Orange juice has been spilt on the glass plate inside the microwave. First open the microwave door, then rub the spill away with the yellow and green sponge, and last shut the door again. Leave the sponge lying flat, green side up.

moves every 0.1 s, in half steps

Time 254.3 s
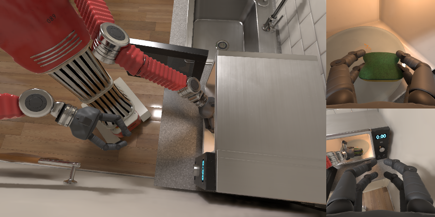C571 R464636271580553472466500406014t518485646i518515646m482515647r482485646e342574275 L559696297569553451442500418069t518543647i518457646m482459646r482545646e452620345

L501498562502482504500r500492499
L515498563502478502500m500507500r500491500
L525500562502476500500e504498502
L532500557500476496500m500506500r500490500
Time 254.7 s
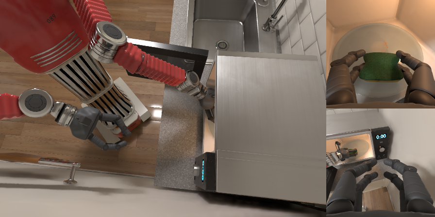C571 R464636271580553472466500406014t518485646i518515646m482515647r482485646e342574275 L561697309575554461454500411069t518543647i518457646m482459647r482545646e451618344

L538498550497478492500
L546498535495480490500r500489500
L551500521495484488500m500505500
L551500505497488490500
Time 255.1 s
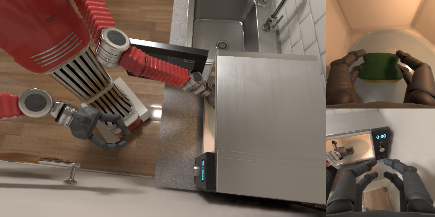C571 R464636271580553472466500406014t518485646i518515646m482515647r482485646e342574275 L572697317583547471468500405069t518543647i518457646m482458647r482543646e452626345

L547498491
L543498485500496498500
L535500486
L519498492m500507499
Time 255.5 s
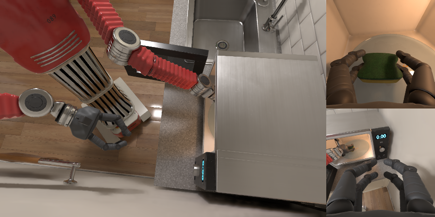C571 R464636271580553472466500406014t518485646i518515646m482515647r482485646e342574275 L580696314585546474471500404069t518543647i518457646m482457647r482542647e460630350

hold
hold
hold
L494498481500506500500
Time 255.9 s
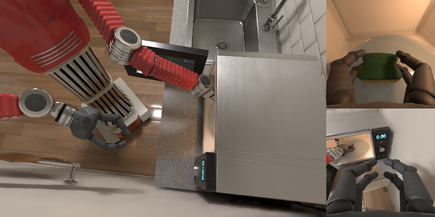C571 R464636271580553472466500406014t518485646i518515646m482515647r482485646e342574275 L581696314585546474470500404069t518543647i518457646m482456646r482541647e461631350

L488498459500514500500m500508500r500493500
L484498441500522500500m500509500
L481498434500524500500
L481498438498522500500m500510500r500494499
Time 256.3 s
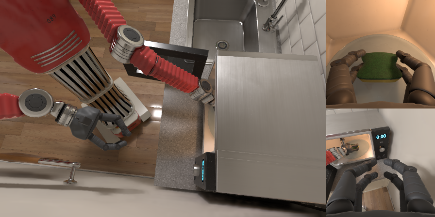C571 R464636271580553472466500406014t518485646i518515646m482515647r482485646e342574275 L578697303581547463458500409069t518543647i518457646m482456646r482541647e463630351

L485498451498518500500r500495499
L497498488500506500500
L507496527500492500500m500510500
L514496555498482500500m500510500r500495500
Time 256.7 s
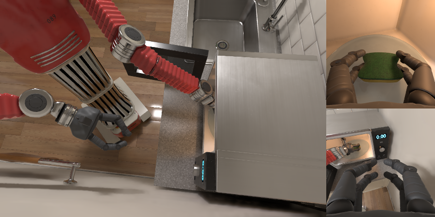C571 R464636271580553472466500406014t518485646i518515646m482515647r482485646e342574275 L577696299579547460454500411069t518543647i518457646m482458647r482543646e464630352

L517498567500476500500
L517498565500476498500
L512498555500482498500r500492500
L494498539500490500500m500506499r500491500
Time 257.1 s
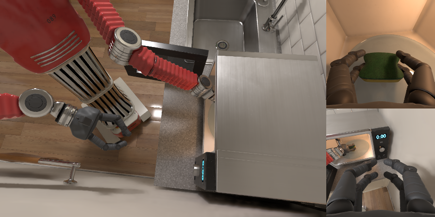C571 R464636271580553472466500406014t518485646i518515646m482515647r482485646e342574275 L580696313584546473469500405069t518543647i518457646m482460647r482545646e461631350

L475498529
L460498520500502500500m500505499r500490500
L454498517502504500500r500490500
L452498505503508506500m500506500r500490500
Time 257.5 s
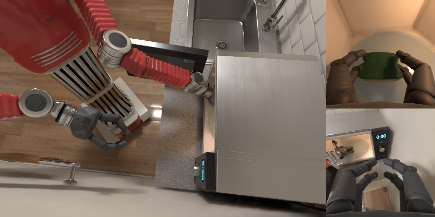C571 R464636271580553472466500406014t518485646i518515646m482515647r482485646e342574275 L573696317584546472468500405069t518543647i518457646m482458646r482543647e453628346

L449498493503512512500
L449498475505518512500
L456498461505522508500e500462498
L464498450503522506500
